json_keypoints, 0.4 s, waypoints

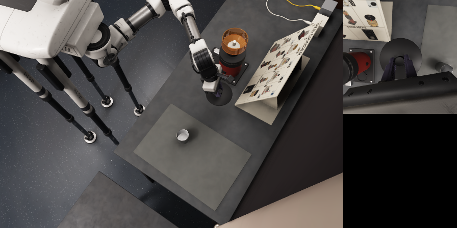R 742 25 200, 32 1 -95, 4 -100 0, 22. Base. Camera 834 -534 1324, -20 33 -92, 94 34 -8
{"arm": {"points": [704.0, 24.3, 313.5, 741.5, 46.6, 199.8, 743.3, 4.2, 199.9]}, "base": [0.0, 0.0, 0.000]}

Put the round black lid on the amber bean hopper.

{"arm": {"points": [703.3, 132.8, 416.2, 737.8, 152.4, 302.5, 742.8, 133.0, 302.4]}, "base": [-0.2, -0.1, 0.000]}
